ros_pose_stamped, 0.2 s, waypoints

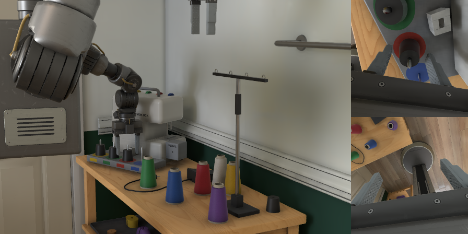R 456 26 539, 0 0 -100, 0 -100 0, 110. L 392 745 68, 0 0 -100, 100 8 0, 63. Base. Camera 39 -1218 544, 26 95 -17, 96 -27 0
right_pose: {position: {x: 0.4559, y: 0.0264, z: 0.5394}, orientation: {x: 1.000, y: 0.000, z: 0.000, w: 0.000}}
right_gripper: {position: 0.1100}
left_pose: {position: {x: 0.3916, y: 0.7446, z: 0.0684}, orientation: {x: -0.677, y: -0.736, z: 0.000, w: 0.001}}
left_gripper: {position: 0.0632}
base: {forward: 0.0000, left: 0.0000, turn_left: 0.000}

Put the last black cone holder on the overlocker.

right_pose: {position: {x: 0.4561, y: 0.0265, z: 0.5393}, orientation: {x: 1.000, y: 0.000, z: 0.000, w: 0.000}}
left_pose: {position: {x: 0.3918, y: 0.7449, z: 0.0678}, orientation: {x: -0.677, y: -0.736, z: 0.000, w: 0.001}}
